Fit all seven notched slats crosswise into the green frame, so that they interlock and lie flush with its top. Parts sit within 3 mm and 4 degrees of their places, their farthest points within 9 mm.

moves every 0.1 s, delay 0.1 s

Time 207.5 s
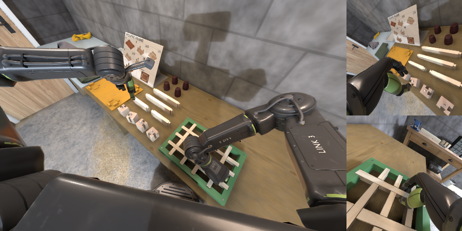C552 R551644280520597509576490435014t515534625i522563626m505562627r490540566l479539559e582564300 L455589346500600500534500406027t515475625i523432626m507432626r490460566l478461560e392533297

Rt500505499i498494498
Rt500508498i498493497
Rt501507499i499494498m500497499
Rt500502500i500498500m500499500
R500499499t500499500i501502501m500501500
Rt500497499i501504500m500504500
R500498498t500495500i500505500m500505500
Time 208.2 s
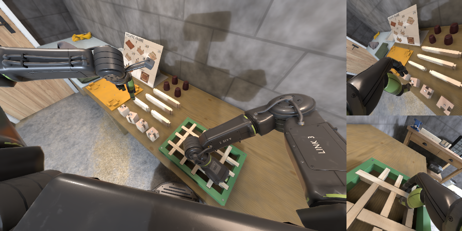C552 R551645280520597509576491435017t514531625i520564626m505564627r490540566l479539559e582565300 L455589346500600500534500406027t515475625i523432626m507432626r490460566l478461560e391533297

R500497498t501493499i502507499m500506499
R501495499t501495500i502503500m501503499
R501486499i503500500
R501476499
R503465498
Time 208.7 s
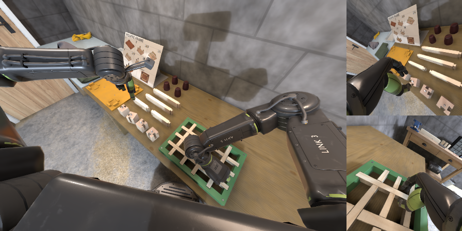C553 R551639279520598509576491435028t515525625i523568625m506568626r490540566l479539559e583561300 L455589346500600500534500406027t515475625i523432626m507432626r490460566l478461560e391533297

R507457498500500501500e511462498 Le500500500
R514453497499500502500t500501500e518450493
R521454495498500504500
R531460493497500506500
R539468492496499507500
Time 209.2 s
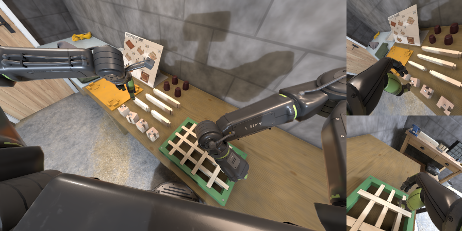C553 R559616278514599507576494436027t515526625i523567625m506568626r490540566l479539559e598540293 L455589346500600500534500406027t515475625i523432626m506432626r490460566l478461560e392533297

R544478492496499508500
R543486492496500508500
R538493493496500506500
R529497494497500505500
R516499496
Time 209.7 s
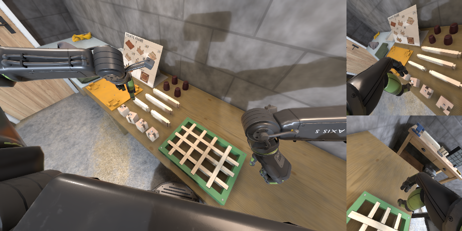C552 R579609275500600500577500437027t515526625i523567625m506568626r490540566l479539559e622537267 L455589346500600500534500406027t515475625i523432626m506432626r490460566l478461560e391533297

hold
R500499500
hold
hold
hold
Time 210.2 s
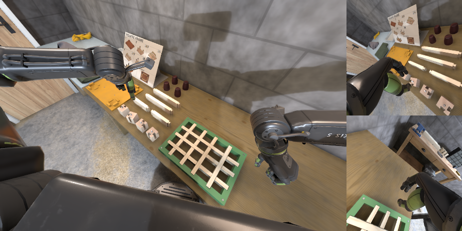C552 R580609274500600500577500436027t515526625i523567625m506568626r490540566l479539559e624538265 L455589346500600500534500406027t515475625i523432626m507432626r490460566l478461560e391533297

hold
hold
hold
hold
hold
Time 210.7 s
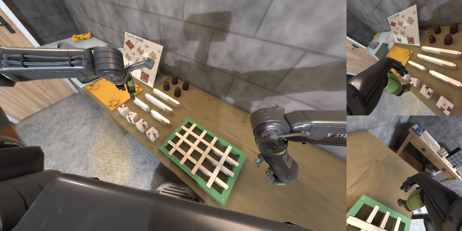C552 R580609274500600500577500436027t515526625i523567625m506568626r490540566l479539559e624538265 L455589346500600500534500406027t515475625i523432626m507432626r490460566l478461560e391533297

hold
hold
hold
hold
hold
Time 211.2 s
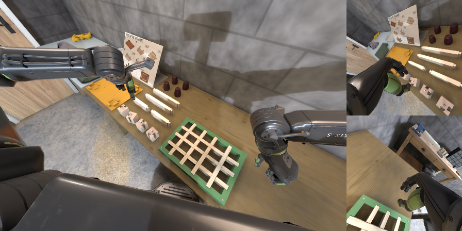C552 R580609274500600500577500436027t515526625i523567625m506568626r490540566l479539559e624538265 L455589346500600500534500406027t515475625i523432626m506432626r490460566l478461560e391533297

done
